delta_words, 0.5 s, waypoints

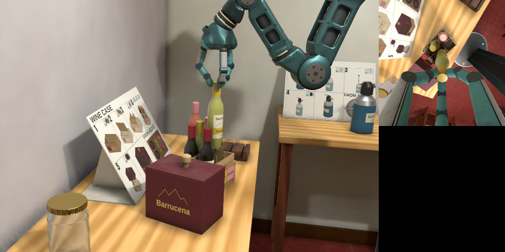R 81 216 1166, 0 100 0, 96 0 -27, 17, tips 0 -16 151, 15 9 151, -14 8 151. Base. Camera 537, 1 28 96, 100 -2 0

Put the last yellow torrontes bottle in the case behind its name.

R right 2 down 63 away 4 tipnear 1 close 15t500517491i479482484m519486487 B500500500
